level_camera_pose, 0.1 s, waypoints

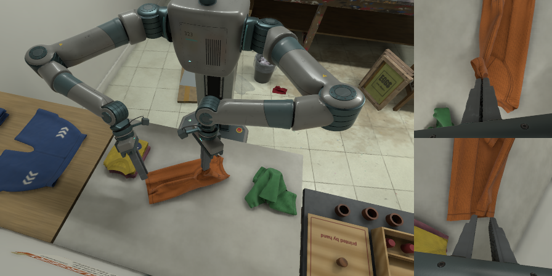R -262 789 322, 26 81 -53, 21 -59 -78, 24. L -22 749 337, -7 97 -24, -51 17 85, 2. Base. Camera 875, -2 85 52, 100 2 0
R435697330526581447521441422024 L494687334493597476449517585002 B500500500

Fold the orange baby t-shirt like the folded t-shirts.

R434697331525581447521442421024 L496685329492599485455510589000
